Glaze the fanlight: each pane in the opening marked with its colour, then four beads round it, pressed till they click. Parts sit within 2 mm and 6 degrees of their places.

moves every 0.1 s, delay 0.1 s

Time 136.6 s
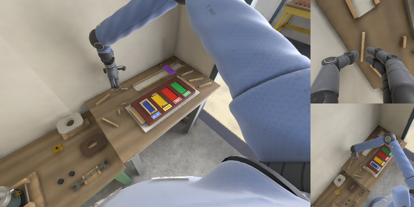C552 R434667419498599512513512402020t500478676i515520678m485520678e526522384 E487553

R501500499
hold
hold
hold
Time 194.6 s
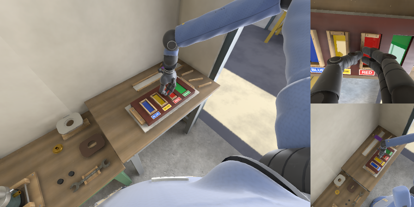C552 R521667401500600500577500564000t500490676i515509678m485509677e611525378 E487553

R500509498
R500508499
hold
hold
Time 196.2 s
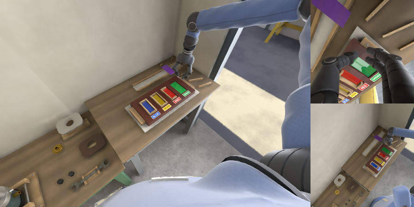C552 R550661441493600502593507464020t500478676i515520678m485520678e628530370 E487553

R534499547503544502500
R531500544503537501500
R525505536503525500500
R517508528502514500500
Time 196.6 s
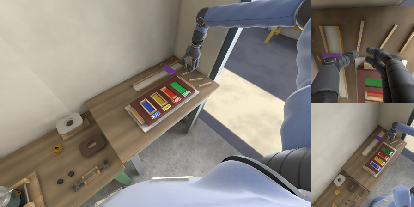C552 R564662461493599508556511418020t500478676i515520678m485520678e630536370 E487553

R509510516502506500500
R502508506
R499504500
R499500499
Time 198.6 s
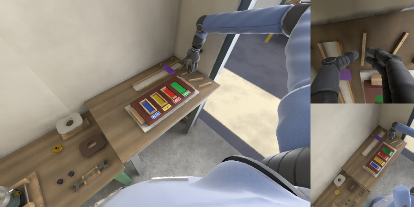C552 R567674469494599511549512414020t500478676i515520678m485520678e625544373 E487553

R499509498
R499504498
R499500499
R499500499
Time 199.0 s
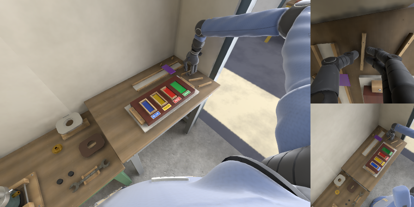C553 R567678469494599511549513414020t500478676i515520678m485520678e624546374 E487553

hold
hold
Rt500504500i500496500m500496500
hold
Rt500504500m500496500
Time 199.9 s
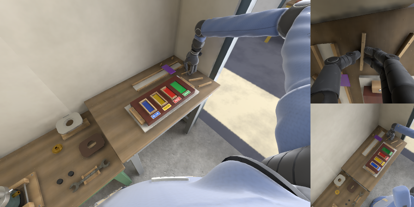C552 R567678469494599511549513414008t500484677i515514678m485514678e624546374 E487553

Rt500503498i500499499m500499499
Rt500506497i500497498m500496498
Rt500510496i500495497m500493498
R499495498
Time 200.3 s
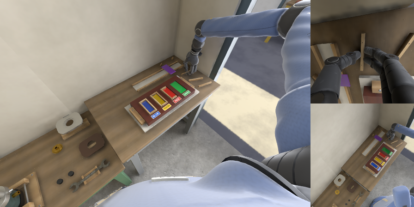C552 R567679469494599511549513414006t500485676i515513677m485514677e624546374 E487553

R500488498
R500477497500501500500i500494498
R499465496
R495461489500505500500
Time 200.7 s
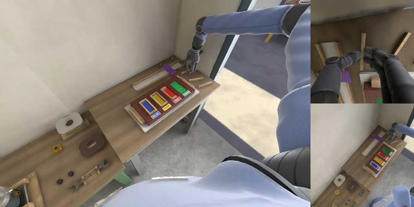C553 R567672468494599511548513413005t500486676i515513677m485514678e625544373 E487553

R487466477499512500500
R479477466499521500500
R473487459499528499500
R470493455499533500500
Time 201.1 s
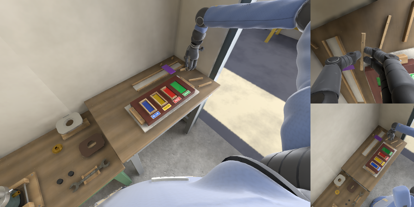C552 R561660458496599512527513405005t500486676i515513677m485514678e631538369 E487553

R468496454499534500500
R469498454499534500500
R470500455499533500500
R470500455499533500500
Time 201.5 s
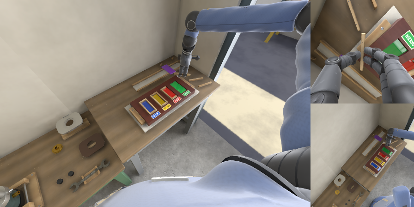C552 R547659436503599512471513405005t500486676i515513677m485514678e631541370 E487553

R469499455499533500500
R469499454499532500500e482501511
R470500454498529501500e479488511
R473502461499521501500e476476511
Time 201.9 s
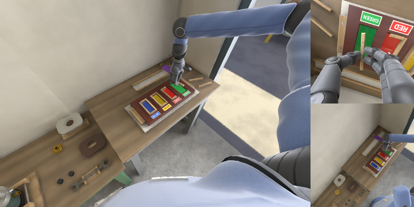C552 R536660419508599510435513425005t500486676i515513677m485514678e626543372 E487553

R481505470499512500500e478478509
R489507484e486490506
R496510493498501500500e495503503
R500506498e499505501
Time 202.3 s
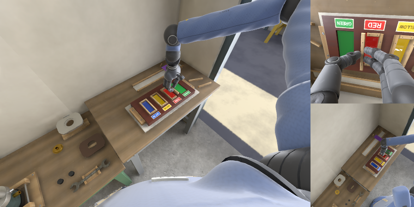C552 R530664409509599508424512436005t500486676i515513677m485514678e618535377 E487553

hold
hold
R498498498
hold
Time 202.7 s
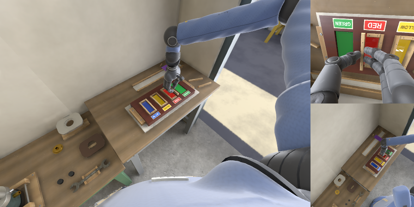C552 R530664409509599507424511436005t500486676i515513677m485514678e617535377 E487553

hold
R499500499503501502500
R498502498506501503500
R499504497506501503500
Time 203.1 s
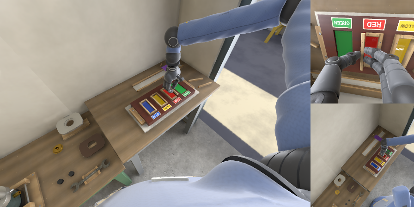C552 R529665409507599511423512438005t500486676i515513677m485514678e620536376 E487553

R498505497504500502500
R499504498502500501500
R499503499m500493497
R499502498
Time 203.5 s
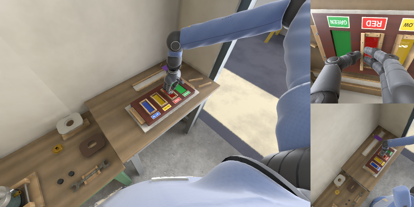C552 R529667408505599514423513438005t500486676i515513677m485514678e621538375 E487553

R500501497499500499500
R499501498497500498500
R498501499496500497500
R498500500497500497500
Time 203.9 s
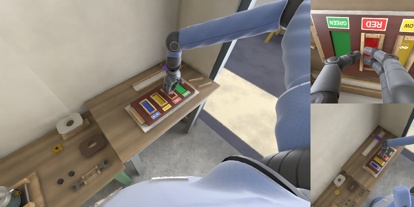C552 R529668408507599511423513438005t500485676i515513677m485513677e618539377 E487553

R498500500498500498500
hold
hold
Rt500506498i500496499m500495499
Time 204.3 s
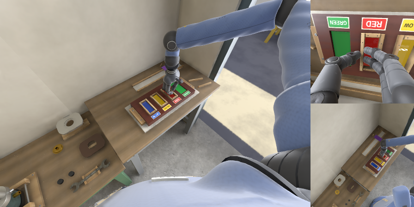C552 R529669408509599509423513437005t500485676i515513677m485513677e617538377 E487553

Rt500502499i500499499m500498499
Rt500499500i500501500m500501500
Rt500498500i500502500m500502500
Ri500502500
Rt500499500
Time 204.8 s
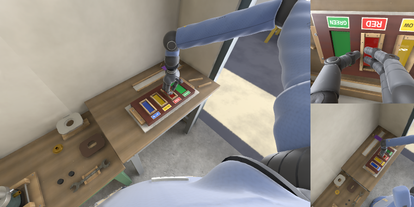C552 R529669408509599509423513437009t500483676i515514677m485515678e617538377 E487553

R499498499
R500496499497500503500
R500494499495499505500t500499500m500501500
R501494499494499506500i500501500
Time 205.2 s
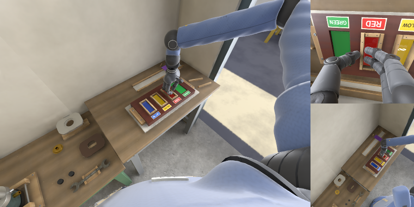C552 R529668408506600506423509437010t500483676i515515677m485515678e618539377 E487553

R500496499494500506500t500499500m500502500
Rt500499500i500502500
hold
R498498499i500501500
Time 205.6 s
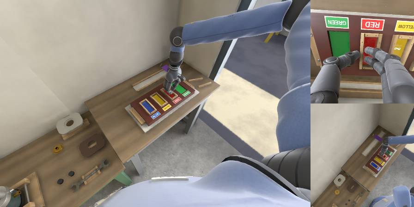C552 R529667408500600500423500437013t500482676i515517677m485517678e623540374 E487553

Ri500500501
Rt500504500i500497500m500497500
Ri500496500m500496500
Rt500504500i500495500
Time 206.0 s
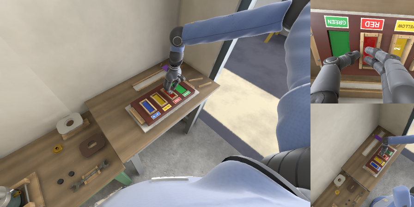C552 R529667408500600500423500436011t500483676i515516678m485516678e623540374 E487553

Rt500504500m500496500
Rt500504500i500496500m500496500
Rt500504500i500496500m500496500
Rt500499500i500496500m500496500
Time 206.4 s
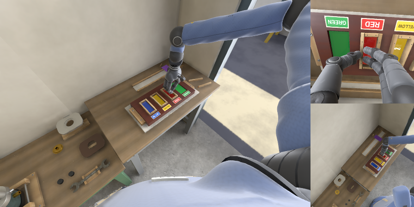C552 R529667408500600500423500437002t500487677i515511678m485511678e623540374 E487553

Ri500496500m500496500
Rt500506498i500498499m500498499
R499500499500499500500
R499501499i500499499m500499499
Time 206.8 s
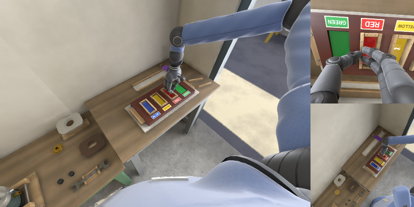C552 R529667408500600500423500436000t500488676i515508678m485508677e623540374 E487553

R499505498i500498499m500498499e498502501
R499508498
R499508498t500503499
Rt500504499m500499500
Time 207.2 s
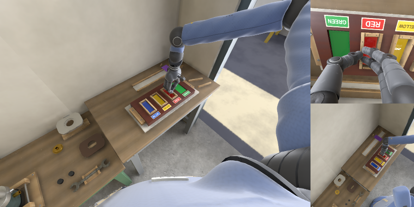C552 R529667409500600501423500436000t500490676i515508677m485508677e622539375 E487553

hold
hold
R500510498
R499512498
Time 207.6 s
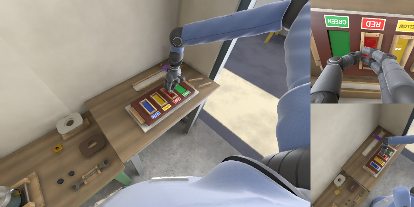C552 R529668409500600500423500436000t500490676i515508677m485508677e622539375 E487553

R499512498
hold
hold
R499505498t500502500i500499500m500499500
R499496500t500499500i500499500m500499500
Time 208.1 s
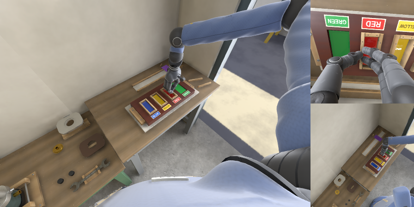C552 R529668410500600501423501436000t500490675i515508677m485508677e622540376 E487553

R497487510t500498500i500501500m500501500
R494479523t500497500i500503500m500503500
R491480541501499501500t500492500i500508500m500509500e484489507
R488488555501497502500t500484501i500517501m500517501e476493511
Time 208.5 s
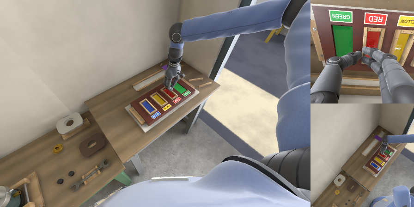C553 R528663414500600500423500436000t500488676i515509677m485509677e621537375 E487553

R487495563502496502500t500480501i500521501m500521501
R487498565502495502500
R488499566503495502500
R487498566503495502500e459505515
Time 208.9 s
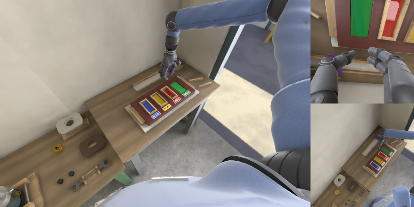C552 R523660440497600501427498431037t500469677i515529678m485529678e609536381 E487553

R487497566503495502500e454505515
R487497565503495502500e448510515
R488499561503495502500e447512513
R488500558503496502500
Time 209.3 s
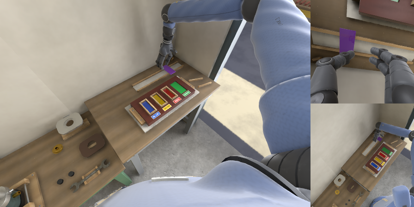C553 R517660469493600502433497426043t500466677i515532678m485532678e589538387 E487553

R491502550503497501500
R492506541
R495510526
R496510511502500500500
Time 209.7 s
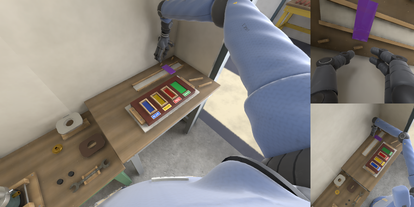C553 R513662491490599503436496423043t500466677i515532678m485532678e564544390 E487553

R499506502
R501501499
hold
hold
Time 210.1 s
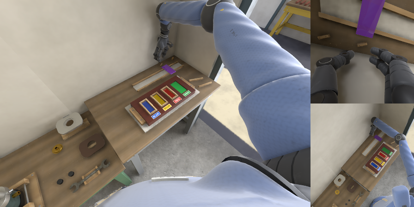C553 R512665495490599504436497423043t500466677i515532678m485532678e559548390 E487553

hold
hold
hold
R501499497
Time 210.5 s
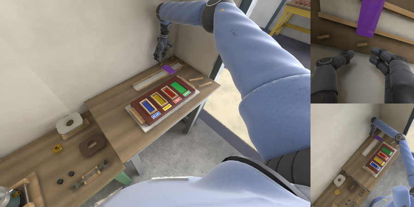C553 R512665495490599504436497423043t500466677i515532678m485532678e560548390 E487553

hold
hold
hold
R499505497
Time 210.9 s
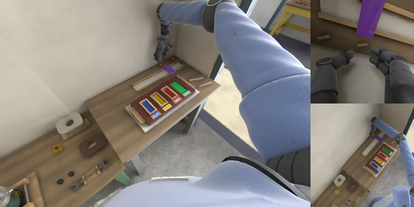C553 R512665495490599504436497423043t500466677i515532678m485532678e560548390 E487553

R499513497500499499500
R500520497
R500522497
R500520497
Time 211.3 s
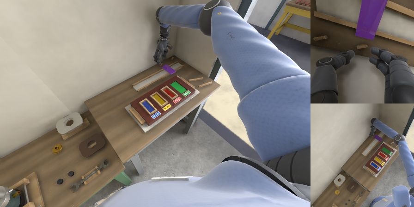C553 R513672495491600504437497422043t500466677i515532678m485532678e557554390 E487553

R499517497501499500500
R499511497
R500504498
R500501498
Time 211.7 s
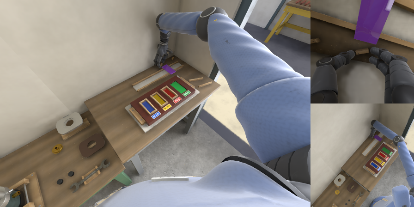C553 R512679494491599504438498422043t500466677i515532678m485532678e557557390 E487553

hold
Rt500499500
hold
Rt500504500i500496500m500496500
